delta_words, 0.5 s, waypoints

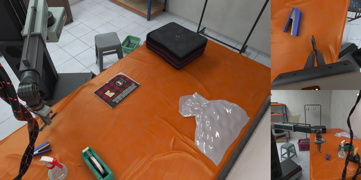R -470 932 552, -1 100 0, -90 -1 43, 13. Camera 1778, 0 77 64, 100 0 0

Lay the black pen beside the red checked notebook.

R right 103 away 81 tipaway 0 close 13
